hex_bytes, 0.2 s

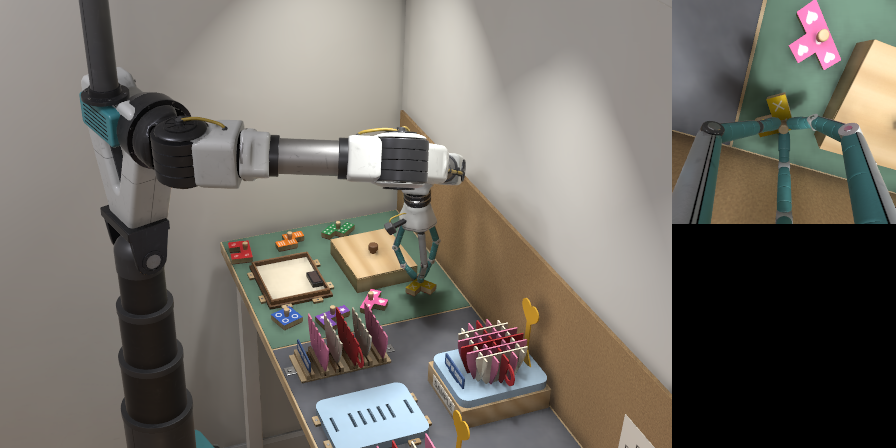R 190 1315 1886, 7 100 3, -15 -2 99, 8, tips 0 -11 199, 9 5 199, -9 5 199. Base. Camera 1375, 0 53 85, 100 0 0

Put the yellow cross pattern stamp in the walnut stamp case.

92885F72B7C180E4E2FFF800800800800800800800800800800800800
